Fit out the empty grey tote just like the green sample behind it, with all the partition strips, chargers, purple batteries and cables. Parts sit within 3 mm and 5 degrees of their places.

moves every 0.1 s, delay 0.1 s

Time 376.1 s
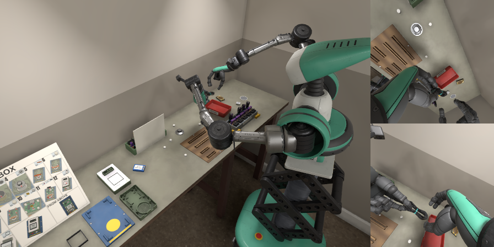C538 R544682571478595480422495562044t515517625i524576625m506576626r490540566l478539559e653621587 L530691553559530575521405522009t515467624i524442626m506442625r490458556l478458551e536668444

R542499543505491495500 L522501495493510506500e500490503
R544505546507489494500 L530500494490517511500e501485510
R545506546508489493500 L535500492487522514500e502480516
R545506545508489493500 L537501492486526518500e504478521
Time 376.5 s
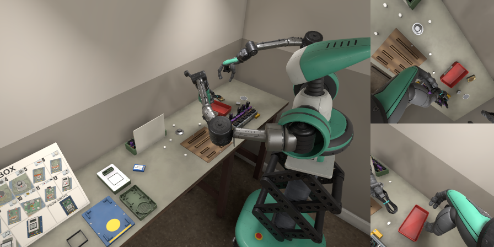C538 R562682590488598486414496551044t515517625i524576625m506576626r490541566l478539559e673631591 L540692550567545559537411526009t515467624i524442626m506442625r490458556l478458551e536665446

R544506545508489494500 L537500493487528521500
R541505542508490495500 L537499494489530523500
R537506538507492496500 L537500493491530525500
R532505533505494497500 L537500492494530526500
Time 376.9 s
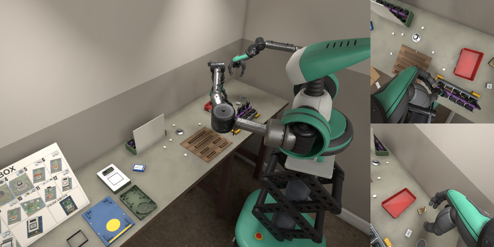C538 R581684609496600496407498538044t515517625i524576625m506576626r490541566l478539559e687650592 L556693545564574520572433517009t515467624i524442626m506442625r490458556l478458551e538656455

R526505527504496497500 L537500492497530526500
R517509518 L537501492500529525500
R510512510e505510497 L538503493503529525500e507481508
R504509504501500499500 L537506498506529525500
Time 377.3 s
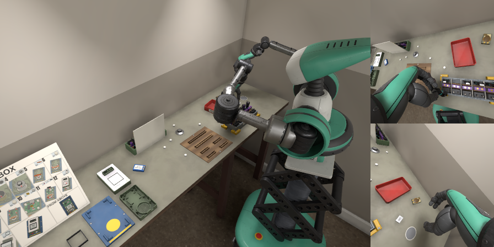C538 R591688619499600500406499533044t515517625i524576625m506576626r490541566l478539559e692664590 L570695541534594495592466481009t515467624i524442626m506442625r490458556l478458551e541648460

L534508505508528523500
L518510517509526520500
L500513526510523517500
L491517525509518512500
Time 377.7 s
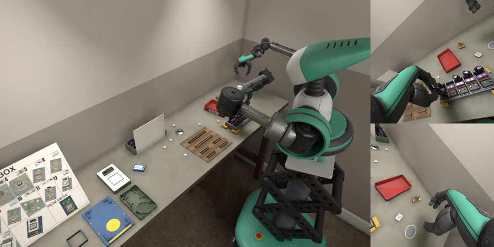C538 R592689620500600501406500533044t515517625i524576625m506576626r490541566l478539559e692664590 L579699547497600502579504439009t515467624i524442626m506442625r490458556l478458551e545643465

L490519520506512508500
L493519512504506504500e500507502
L496516505e500505501
L498509501
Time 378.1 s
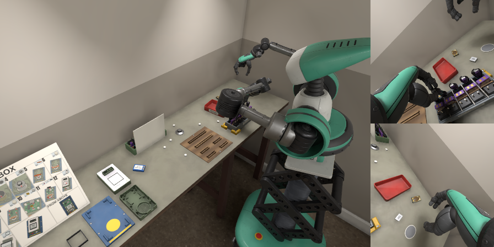C538 R591689620500600501406500533044t515517625i524576625m506576626r490541566l478539559e692664590 L576707553489599509571514430009t515467624i524442626m506442625r490458556l478458551e545645466

hold
hold
L499500500
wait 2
L499499499501496497500
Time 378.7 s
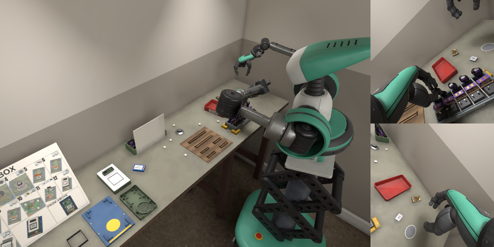C538 R591689620500600501406500533044t515517625i524576625m506576626r490541566l478539559e693664590 L576708553490599509571514431009t515467624i524442626m506442625r490458556l478458551e545646466

L498499499503494495500
L498500500502495497500
hold
L500500500500500500500
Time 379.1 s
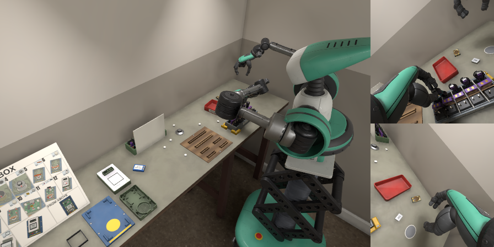C538 R591689620500600501406500533044t515517625i524576625m506576626r490541566l478539559e693664590 L575708553494599511576512436009t515467624i524442626m506442625r490458556l478458551e545647466

hold
hold
L501501499500499498500
L501502499501499497500
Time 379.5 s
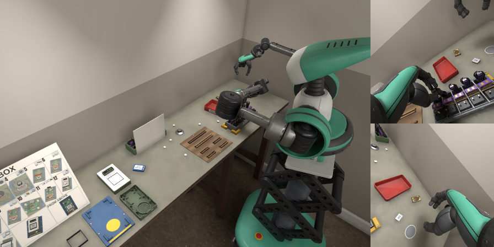C538 R592689620500600501406500533044t515517625i524576625m506576626r490541566l478539559e693664590 L575708553494599511576512436009t515467624i524442626m506442625r490458556l478458551e545647466

L500504499
L500505499500500499500
L501505500
L501504500
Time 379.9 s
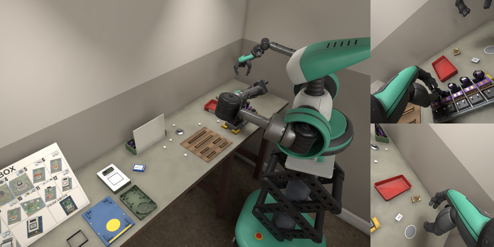C538 R591689620500600501406500533044t515517625i524576625m506576626r490541566l478539559e693664590 L576710553496599512577510436009t515467624i524442626m506442625r490458556l478458551e544649465

L501504499
L502503498
L500503500499500498500
L498503502497500496500
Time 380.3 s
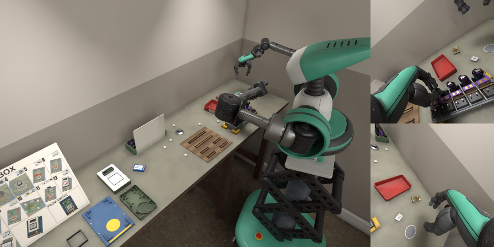C538 R591689620500600501406500533044t515517625i524576625m506576626r490541566l478539559e693664590 L576712553497599512577510436009t515467624i524442626m506442625r490458556l478458551e544650465

L496503503496500496500
L497503503496500496500
L497504503497500497500
L497504503497500497500
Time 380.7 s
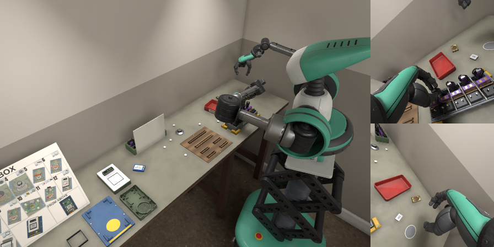C538 R591689620500600501406500533044t515517625i524576625m506576626r490541566l478539559e693664590 L575713554502600507577502436009t515467624i524442626m506442625r490458556l478458551e544651465

L497504502
L499505501499500499500t503489497r500499499e501499502
L500505500
L500505500
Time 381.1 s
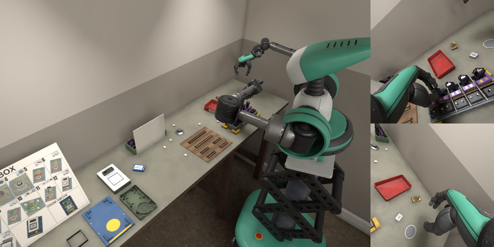C538 R591689620500600501406500533044t515517625i524576625m506576626r490541566l478539559e693664590 L574716555505600503577498436009t515467624i524442626m506442625r490458556l478458551e544652466

L500505500
L500506499
L500505499
L500505500
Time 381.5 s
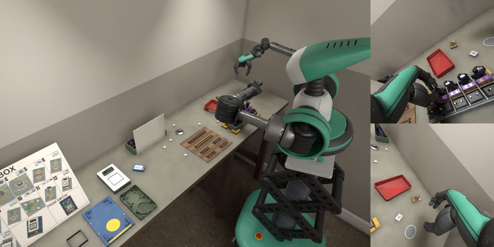C538 R591689620500600501406500533044t515517625i524576625m506576626r490541566l478539559e693664590 L574718555505600503577498436009t516467624i524442626m506442625r490457556l478458551e544653466

L500505500
hold
hold
L500500500
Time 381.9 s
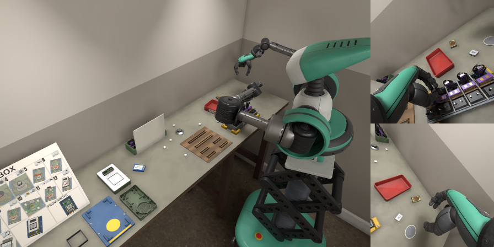C538 R592689620500600501406500533044t515517625i524576625m506576626r490541566l478539559e693664590 L574720555505600504577498436009t516467624i524442626m506442625r490457556l478458551e544654466

hold
hold
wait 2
Lt501489497
L500500499t500493498i499504499m500503499
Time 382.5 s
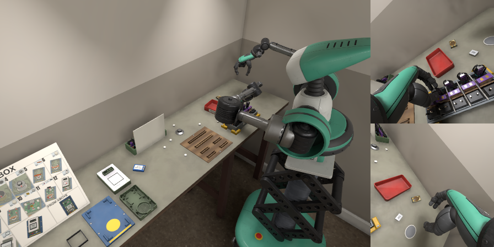C538 R592689620500600501406500533044t515517625i524576625m506576626r490541566l478539559e693664590 L574720555505600503577498436009t516467624i524442626m506442625r490457556l478458551e544654466

Lt500499500i500501500m500501500
Lt500501500i500499500m500499500
Lt500502500i500498500m500498500
Lt501502500i500498500m500498500
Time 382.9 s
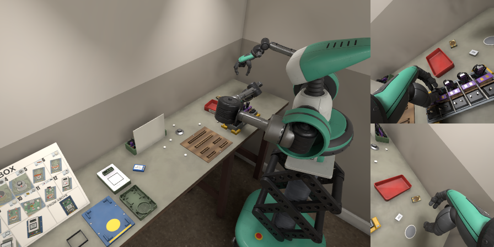C538 R592689620500600501406500533044t515517625i524576625m506576626r490541566l478539559e693664590 L574719555505600503577498436012t515468625i524441626m506441625r490457556l478458551e544654466

Lt501502500i500497500m500497500
Lt500506500i500492500m500493500r500502502l500501502
Lt499504500r500501503l500501503
Lr500502507l501502506
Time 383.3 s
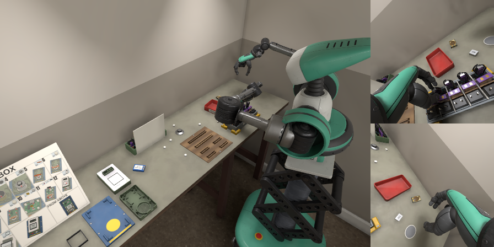C538 R591689620500600501406500533044t515517625i524576625m506576626r490541566l478539559e693664590 L574720555505600503577498436021t516472624i524436626m506436625r490458557l478459552e544654466

Ll500501504
hold
Lr500500502l500500502
L500496500i499501499r500500502
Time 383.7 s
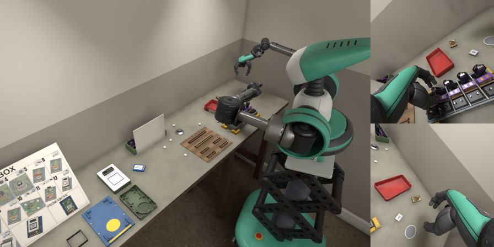C538 R591689620500600501406500533044t515517625i524576625m506576626r490541566l478539559e693664590 L574720555505600503577498436026t515474624i524432626m506433625r490460563l478460556e544654466

L500488500
L500481500r500500502l500500502
L501477499
L500478499
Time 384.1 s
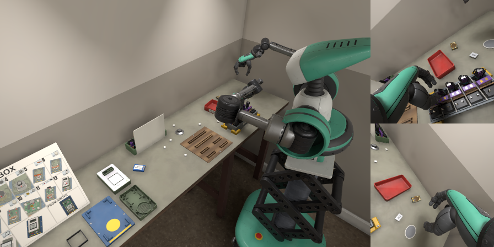C538 R591689620500600501406500533044t515517625i524576625m506576626r490541566l478539559e693664590 L574714555505600503577498436025t515474624i523433625m506433625r490460565l478461558e544652466

L500482500r500500501l501500501
L500488500
L500493500
hold
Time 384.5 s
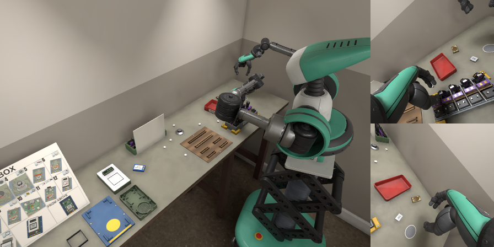C538 R591689620500600501406500533044t515517625i524576625m506576626r490541566l478539559e693664590 L574707555505600503577498436025t515474624i523433625m506433625r490460566l479461560e544649465

hold
L496493495
L490487487500501500500e493492485
L481489476500502500500e487491471
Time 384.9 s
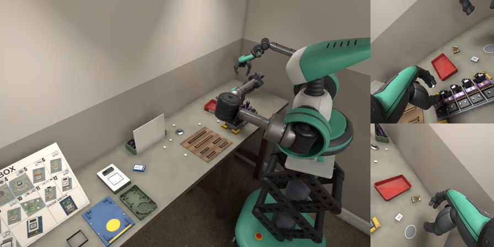C538 R592689620500600501406500533044t515517625i524576625m506576626r490541566l478539559e693664590 L573705553505600503577498436025t515474624i523433625m506433625r490460566l479461560e543649464

L474495466500504501500e483495459
L468498458499505501500e482499448
L464500454499506500500e485502441
L463499453499506500500e490502437
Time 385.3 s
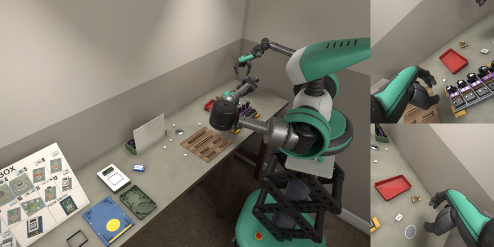C538 R591689620500600501406500533044t515517625i524576625m506576626r490541566l478539559e693664590 L561703538504600503573499432025t515474624i523433625m506433625r490460566l479461560e537646447

L463500452499507501500e496503435
L464499452499507502500
L464499453499507501500
L463499453498507501500
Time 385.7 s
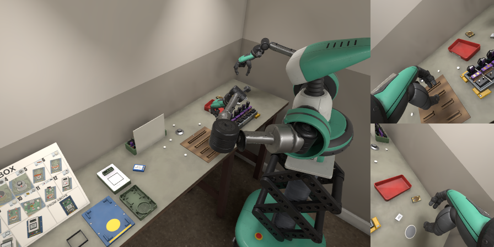C538 R591689620500600501406500533044t515517625i524576625m506576626r490541566l478539559e693664590 L545703517503600502565499424025t515474624i523433625m506433625r490460566l479461560e534648419

L463499453499507501500
L464499453499507501500e522506448
L464500454499507501500e524505455
L467500458499506501500e523504464
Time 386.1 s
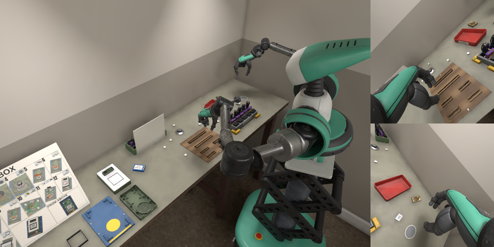C538 R592689620500600501406500533044t515517625i524576625m506576626r490541566l478539559e692665590 L529703497502600500557499418025t515474624i523433625m506433625r490460566l479461560e542651394

L471499463499504501500e521503470
L476501469499503501500e516506479
L480503475e512506486
L487508484500501500500
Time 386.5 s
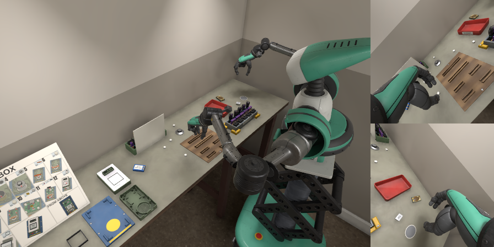C538 R592689620500600501406500533044t515517625i524576625m506576626r490541566l478539559e693664590 L517703482501600500552499415025t515474624i523433625m506433625r490460566l479461560e550653380

L494510492
L498508497
hold
L500500500
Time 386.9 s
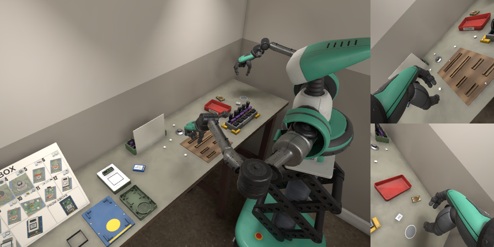C538 R591689620500600501406500533044t515517625i524576625m506576626r490541566l478539559e693664590 L514706479501600500551499414025t515474624i523433625m506433625r490460566l479461560e553655377

hold
hold
hold
hold
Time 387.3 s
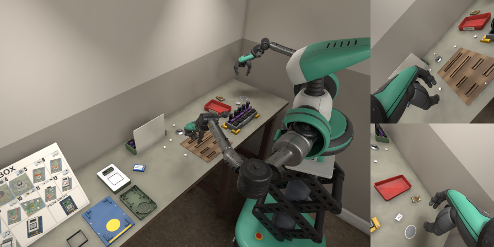C538 R591689620500600501406500533044t515517625i524576625m506576626r490541566l478539559e693664590 L514706479501600500551499414025t515474624i523433625m506433625r490460566l479461560e553655377

hold
hold
hold
hold
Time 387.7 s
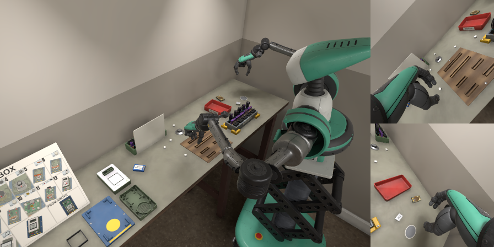C538 R591689620500600501406500533044t515517625i524576625m506576626r490541566l478539559e693664590 L514706479501600500552499414025t515474624i523433625m506433625r490460566l479461560e553655377

done
